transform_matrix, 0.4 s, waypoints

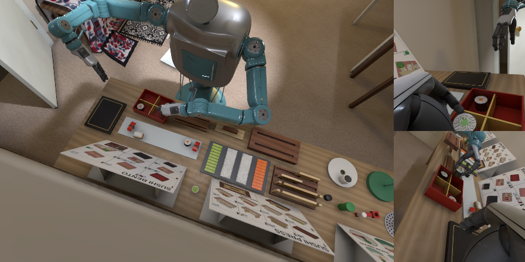R 453 -421 136, 0 0 -100, 34 94 0, 96, tips 15 -12 123, 21 106 124, 4 106 125. L 474 -53 88, -30 -53 -79, -71 68 -19, 18, tips 15 -24 124, 15 -71 125, 6 -43 72. Base. Camera 879 235 969, -37 -9 -92, -39 92 7
right matrix: -0.940 0.341 0.000 0.453 0.341 0.940 -0.001 -0.421 0.000 -0.001 -1.000 0.136; gripper: 0.096; thumb: 0.015 -0.012 0.123; index: 0.021 0.106 0.124; middle: 0.004 0.106 0.125
left matrix: -0.638 -0.708 -0.302 0.474 -0.503 0.681 -0.532 -0.053 0.583 -0.188 -0.791 0.088; gripper: 0.018; thumb: 0.015 -0.024 0.124; index: 0.015 -0.071 0.125; middle: 0.006 -0.043 0.072
base: 0.000 0.000 0.000

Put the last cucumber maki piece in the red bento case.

left matrix: -0.643 -0.722 -0.258 0.428 -0.498 0.649 -0.575 -0.093 0.582 -0.241 -0.776 0.086; gripper: 0.015; thumb: 0.015 -0.026 0.124; index: 0.015 -0.069 0.125
